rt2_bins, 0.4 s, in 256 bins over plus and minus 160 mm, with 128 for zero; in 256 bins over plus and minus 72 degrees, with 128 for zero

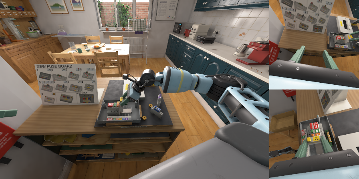R 528 -86 137, 20 62 -76, 95 -31 0, 44. L 453 307 300, 61 -28 -74, -42 -91 0, 62. Base. Head -20 40. Camera 157 -28 531, 72 -26 -64, -33 -94 0

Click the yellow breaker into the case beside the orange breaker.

0 128 129 120 128 128 128 176 128 128 128 128 128 128 111 128 128 128 128 128
